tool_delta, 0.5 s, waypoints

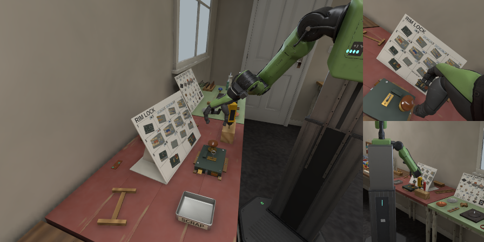R 173 358 704, 3 100 -3, -93 3 37, 61, tips 15 8 124, 24 84 125, 7 85 125, -10 40 66. Base. Camera 550, 2 45 89, 100 -3 0

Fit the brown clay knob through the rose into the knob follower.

done
